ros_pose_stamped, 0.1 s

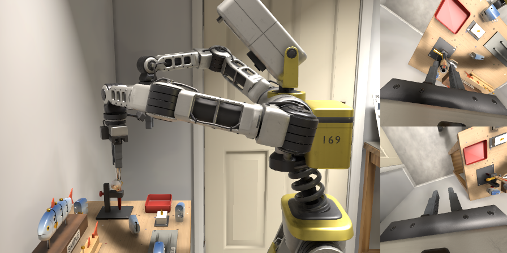R 477 -231 1099, 0 0 -100, 0 100 0, 24. L 532 -6 1025, 0 0 -100, -47 88 0, 27. Base. Camera 189 1106 1360, 11 -98 -19, -99 -11 -1
right_pose: {position: {x: 0.4773, y: -0.2315, z: 1.0986}, orientation: {x: 0.001, y: -1.000, z: 0.000, w: 0.000}}
right_gripper: {position: 0.0241}
left_pose: {position: {x: 0.5318, y: -0.0064, z: 1.0252}, orientation: {x: -0.242, y: 0.970, z: -0.001, w: 0.001}}
left_gripper: {position: 0.0266}
base: {forward: 0.0000, left: 0.0000, turn_left: 0.000}

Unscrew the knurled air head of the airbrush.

right_pose: {position: {x: 0.4773, y: -0.2315, z: 1.0985}, orientation: {x: 0.001, y: -1.000, z: 0.000, w: 0.000}}
left_pose: {position: {x: 0.5317, y: -0.0066, z: 1.0249}, orientation: {x: 0.009, y: 1.000, z: -0.001, w: 0.001}}
